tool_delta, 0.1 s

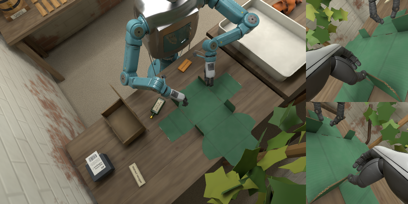R 47 1055 399, 15 99 -7, 91 -16 -37, 24, tips 20 31 123, 21 69 126, 4 70 125. L 223 1057 530, 2 98 -17, -9 18 98, 21, tips 23 -33 122, 21 -69 125, 4 -69 125. Base. Camera 1927, -11 93 36, 99 11 0

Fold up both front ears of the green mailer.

R520511527500502499498t508502500i500500500m500500499 L517488525500500500501t506501501i500501500 B500500500
